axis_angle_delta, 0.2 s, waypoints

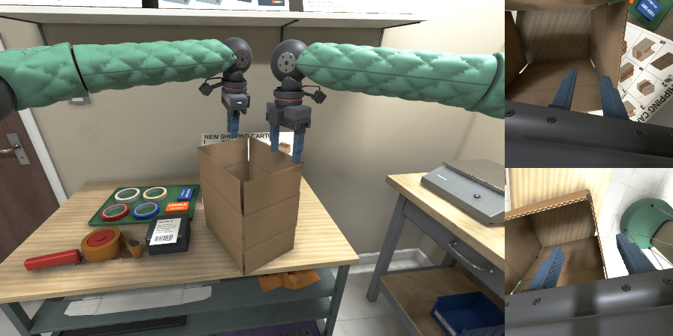R 705 -72 350, 0 0 -100, -83 -56 0, 74. L 841 74 362, 12 8 -99, 93 34 15, 34. Base. Camera 156 2 572, 90 2 -44, 2 -100 0

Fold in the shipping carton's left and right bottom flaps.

right position: 4.4 -2.5 0.6; rotation: 0.11 -0.28 -0.95 0.5; gripper: 10.4
left position: -4.9 -3.0 1.3; rotation: 0.44 -0.29 -0.85 15.4
base: 0.0 0.0 0.0
